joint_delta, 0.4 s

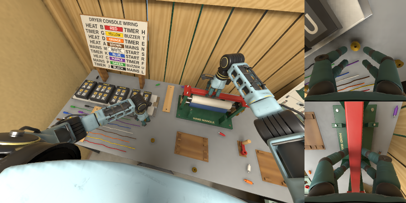R joints 61 20 -52 51 52 -92 22, 604 -216 1010, 0 -1 -100, 100 0 0, 21, tips 19 -19 130, 19 18 131, -19 19 130, -19 -19 130. L joints 23 30 -53 89 36 -81 104, 410 159 838, 0 0 -100, -50 -87 0, 35, tips 18 26 131, 19 -26 131, -19 -26 131, -19 26 131. Torso joints 860. Base. Camera 121 17 1549, 53 13 -84, 24 -97 0

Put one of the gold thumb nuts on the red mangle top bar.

R501500499502499498502485t500523491i500462477m500464478r500536478 L494484493458487534489499i500500500m500500500r500500500 B500500500
